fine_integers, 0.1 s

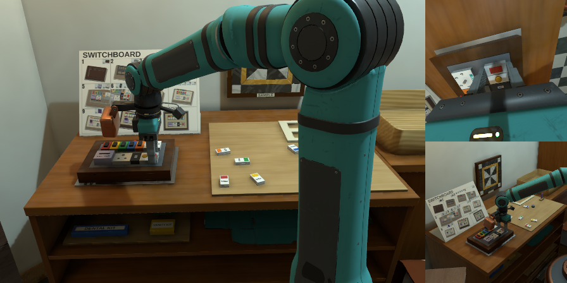R 457 418 837, 0 0 -100, -99 -15 0, 44. Camera -379 145 1318, 88 11 -46, 12 -99 -1
45655,41790,83730,-23780,20521,-12,4386

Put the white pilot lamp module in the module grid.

45610,41749,83972,-23799,20548,-66,3405
